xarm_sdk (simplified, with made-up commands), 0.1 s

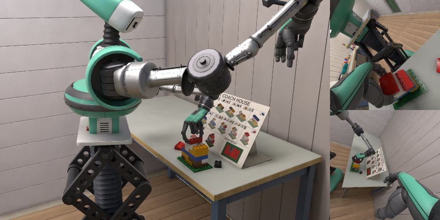R 524 -308 1287, 0 1 -100, 27 96 1, 77, tips 15 1 124, 24 93 125, 6 92 125, -10 40 66, -22 39 59. L 367 106 884, 5 -17 -98, 97 25 0, 58, tips 15 -11 124, 23 -83 126, 6 -83 125, -10 -43 56, -22 -42 51. Base. Camera -20 -1161 1426, 19 94 -30, 98 -20 -1
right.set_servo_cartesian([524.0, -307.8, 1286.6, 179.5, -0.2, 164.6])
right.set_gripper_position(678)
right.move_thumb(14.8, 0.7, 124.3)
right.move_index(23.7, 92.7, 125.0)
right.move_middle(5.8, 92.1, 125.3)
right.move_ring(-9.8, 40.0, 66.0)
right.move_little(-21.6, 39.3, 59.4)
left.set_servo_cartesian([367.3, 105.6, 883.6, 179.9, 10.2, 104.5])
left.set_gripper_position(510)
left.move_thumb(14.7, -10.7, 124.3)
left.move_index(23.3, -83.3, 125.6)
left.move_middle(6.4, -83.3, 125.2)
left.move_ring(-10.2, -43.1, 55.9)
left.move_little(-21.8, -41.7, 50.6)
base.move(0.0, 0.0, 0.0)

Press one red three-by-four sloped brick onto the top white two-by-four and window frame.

right.set_servo_cartesian([524.3, -307.7, 1286.5, 179.5, -0.2, 164.6])
right.set_gripper_position(682)
right.move_thumb(14.9, 0.8, 124.4)
right.move_index(23.6, 93.6, 124.9)
right.move_middle(5.7, 92.0, 125.3)
right.move_ring(-9.9, 40.2, 65.7)
right.move_little(-21.0, 39.6, 58.6)
left.set_servo_cartesian([367.5, 105.5, 875.2, 179.9, 10.1, 104.5])
left.set_gripper_position(381)
left.move_thumb(16.6, -41.7, 118.4)
left.move_index(22.1, -67.3, 124.1)
left.move_middle(5.9, -67.7, 122.1)
left.move_ring(-10.4, -43.3, 55.8)
left.move_little(-21.1, -40.9, 51.3)
base.move(-0.2, 0.0, 0.0)
